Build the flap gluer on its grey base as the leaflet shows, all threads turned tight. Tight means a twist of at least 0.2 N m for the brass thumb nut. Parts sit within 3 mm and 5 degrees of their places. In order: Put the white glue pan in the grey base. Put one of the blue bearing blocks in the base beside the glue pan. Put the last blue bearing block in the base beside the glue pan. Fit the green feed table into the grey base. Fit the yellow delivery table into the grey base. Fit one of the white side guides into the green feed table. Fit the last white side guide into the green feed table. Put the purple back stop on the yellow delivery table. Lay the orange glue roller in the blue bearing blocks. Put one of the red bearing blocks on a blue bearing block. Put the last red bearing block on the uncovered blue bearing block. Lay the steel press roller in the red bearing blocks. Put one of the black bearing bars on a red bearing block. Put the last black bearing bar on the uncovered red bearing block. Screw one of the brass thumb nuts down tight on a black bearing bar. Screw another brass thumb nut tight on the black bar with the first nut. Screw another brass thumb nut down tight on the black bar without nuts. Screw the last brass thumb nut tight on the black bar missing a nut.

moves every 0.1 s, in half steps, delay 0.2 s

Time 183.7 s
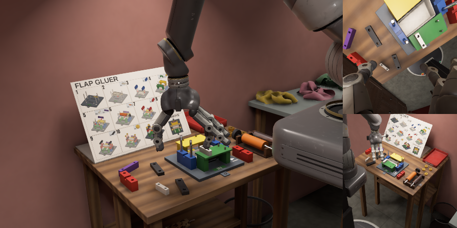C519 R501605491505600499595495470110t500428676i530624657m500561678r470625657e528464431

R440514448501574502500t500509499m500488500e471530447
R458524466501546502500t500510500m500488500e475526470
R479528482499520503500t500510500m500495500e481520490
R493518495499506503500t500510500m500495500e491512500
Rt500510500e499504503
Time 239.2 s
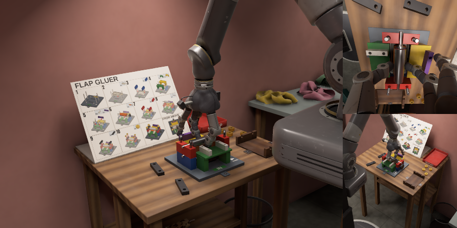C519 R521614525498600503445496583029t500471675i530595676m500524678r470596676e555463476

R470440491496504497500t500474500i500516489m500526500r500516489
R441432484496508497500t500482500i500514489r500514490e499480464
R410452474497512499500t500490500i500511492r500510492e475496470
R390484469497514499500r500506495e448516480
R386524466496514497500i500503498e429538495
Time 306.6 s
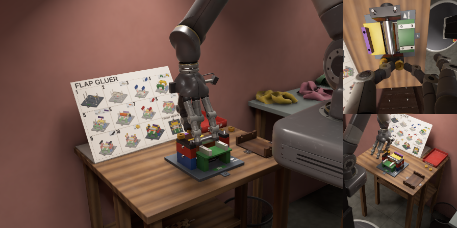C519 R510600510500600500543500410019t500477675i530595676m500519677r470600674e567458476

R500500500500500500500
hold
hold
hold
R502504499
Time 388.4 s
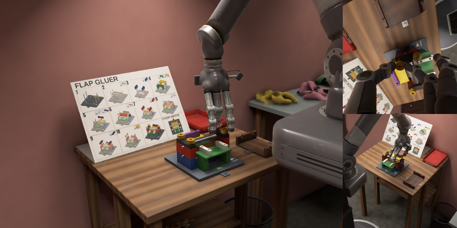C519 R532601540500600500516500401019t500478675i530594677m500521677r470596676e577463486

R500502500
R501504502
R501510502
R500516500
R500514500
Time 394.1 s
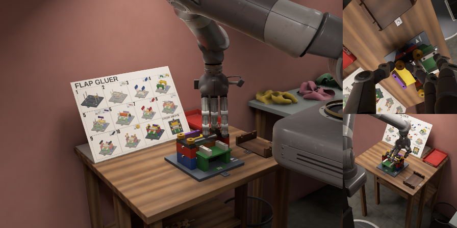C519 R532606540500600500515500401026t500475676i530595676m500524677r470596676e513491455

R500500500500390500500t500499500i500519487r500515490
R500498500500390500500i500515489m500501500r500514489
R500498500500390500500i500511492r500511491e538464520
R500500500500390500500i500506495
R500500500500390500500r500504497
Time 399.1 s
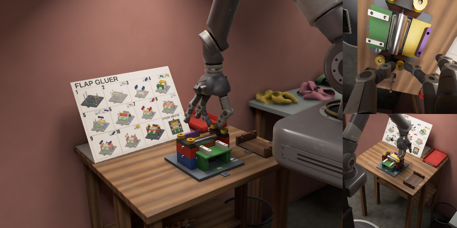C519 R532606540500600500445500584018t500478675i530598675m500520677r470598675e551465475

R497500499500612500500
R498500501500614500500
R498500501500614500500
R498500501500614500500
R498500501500614500500
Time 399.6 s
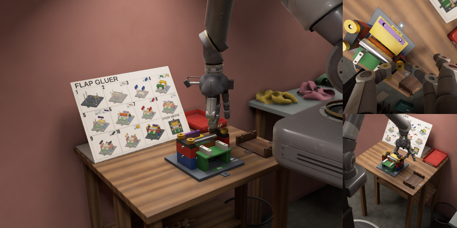C519 R532606540500600500559500580018t500478675i530594677m500520677r470595676e538469468

R499500503499612498500
R501500502499612498500
R501500502500614500500e448538471
R501500502502614499500
R501500502502614499500
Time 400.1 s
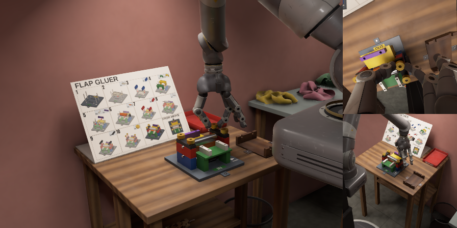C519 R532606540500600499600500494018t500479675i530594677m500520677r470595676e525478462

R501500502500614500500
R503500501500612500500
R503500501500612500500
R502500499500614500500
R500500500500612500500
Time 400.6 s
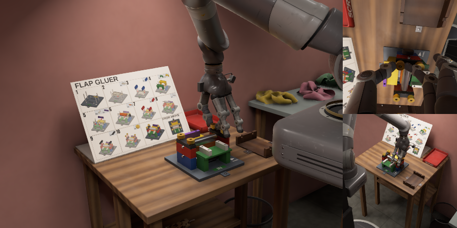C519 R532606540500600500540500408018t500479675i530594677m500520678r470595676e513491455

R500500500500596500500
R500500500500576500500
R500500500500544500500
hold
hold
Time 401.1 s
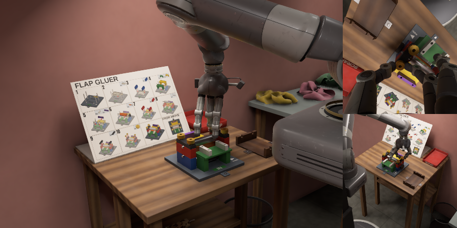C519 R532606540500600500453500411018t500479675i530594677m500520678r470595676e506503451

R499500498500496500500t500510496m500484494
R499500498500492500500t500504499m500494498
R499498498500478500500t500499500m500501500
R500498500500458500500t500498500m500502500
R500500500500428500500t500497500m500503500
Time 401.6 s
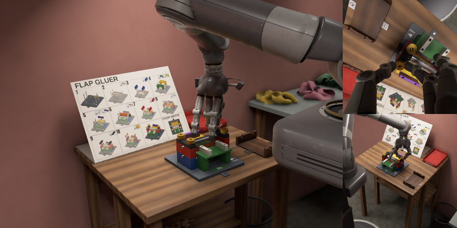C519 R532606540500600500456500410020t500478676i530594677m500521678r470595676e507501451

R502500499500402500500m500503500
R502498499500390500500
R500498500500388500500t500499500i500507497m500501500r500507497
R501500502500390500500t500499500i500517491r500517491
R503500501500390500500t500499500i500522486r500521487
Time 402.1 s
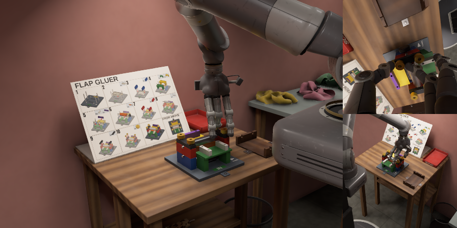C519 R532606540500600500537500407027t500474676i530595676m500525678r470595676e515488456

R502498499500390500500t500499500i500519487r500518487
R500498500500390500500i500513490
R500500500500390500500i500508494r500508493
R500500500500388500500i500505496r500505496
R500498500500388500500r500504497
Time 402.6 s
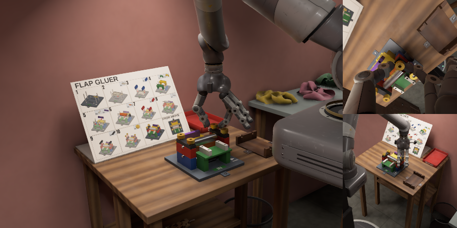C519 R532606540500600500599500488028t500473676i530621660m500525678r470620661e527476463

R499498498500390500500
R499500498500390500500
R500500500500390500500
R500500500500392500500e537484521
R500498500498390501500
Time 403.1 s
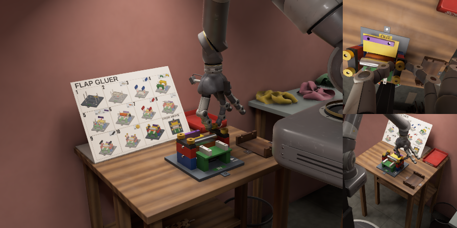C519 R532606540500600500557500582028t500473676i530625657m500525678r470625657e540468469

R502500499498390501500
R501500502500390500500
R500500500500390500500
R499498498500390500500
R502500499500390500500
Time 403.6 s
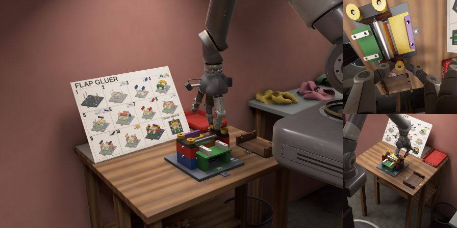C519 R532606540500600500454500589028t500473676i530625657m500525678r470625657e551465475

R503500501500390500500
R500500500500390500500
R500500500500390500500e530500518
R500500500500390500500
R500500500498390501500
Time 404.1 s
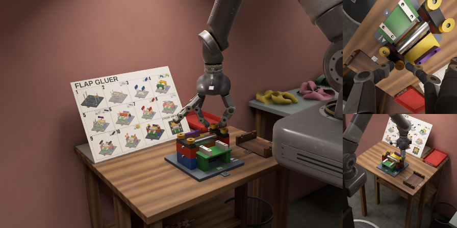C519 R532606540500600500400500502028t500473676i530625657m500525678r470625657e562463481

R501500502498390501500
R501500502500390500500
R499500498500390500500
R499500498500392500500
R500500500500406500500
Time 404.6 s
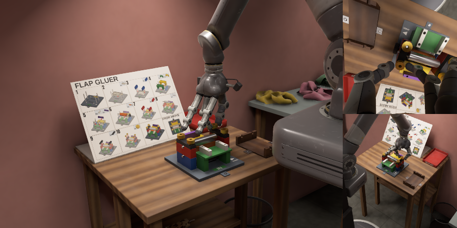C519 R532606540500600500451500413028t500473676i530625657m500525678r470625657e572464486

R500502500500426500500
R500500500500458500500
hold
hold
hold
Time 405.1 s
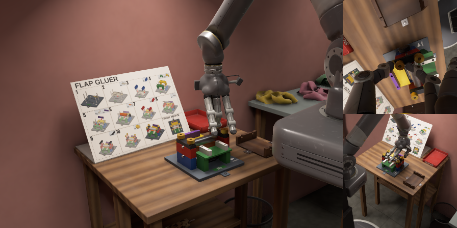C519 R532606540500600500517500401028t500473676i530625657m500525678r470625657e577465489

R500500500500506500500t500506500m500495500
R500500500500512500500
R500500500500520500500t500506500m500495500
R500500500500532500500t500503499m500496499e485498492
R500500500500552500500t500508496i500497502m500487495r500497502
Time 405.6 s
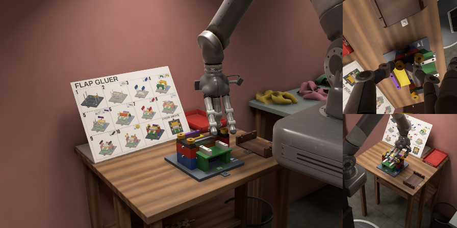C519 R532606540500600500510500400022t500477676i530625657m500522678r470625657e576465488

R500500500500570500500t500513494i500493506m500479491r500493506
R500500500500590500500t500515494i500493506m500477490r500493506
R500500500500606500500t500515494i500492506r500492506
R499500498500614500500i500492506r500492506
R499498498500614500500i500492506r500492506
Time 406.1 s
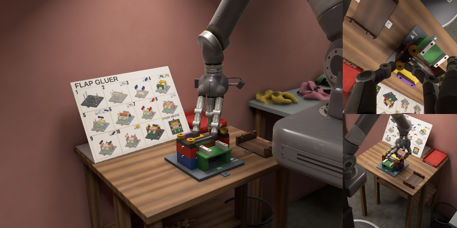C519 R532606540500600500446500416019t500478675i530618663m500520677r470618663e569464485

R499498498500614500500i500492505r500492505
R499500498500614500500i500492505r500492505e455500477
R499498498500612500500
R497498499499612498500i500494503r500494503
R497500499499614498500
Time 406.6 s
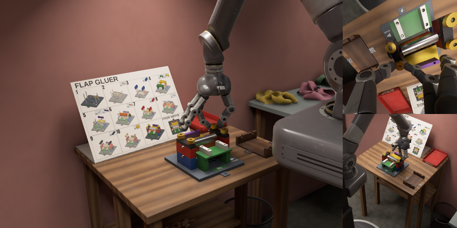C519 R532606540499600500401499510019t500478675i530606671m500520677r470606671e559464479

R497500499500614500500i500496502r500495502
R497498499502614499500i500495502r500495502
R498498501500612500500r500495502
R498500501500612500500
R498500501500614500500i500497501
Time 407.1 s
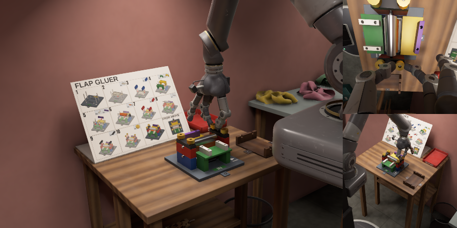C519 R532606540500600500465500594019t500478675i530598675m500520677r470598675e548466474

R498498501500614500500
R498498501500614500500
R498500501500612500500e449526473
R498500501500614500500
R498498501499614498500
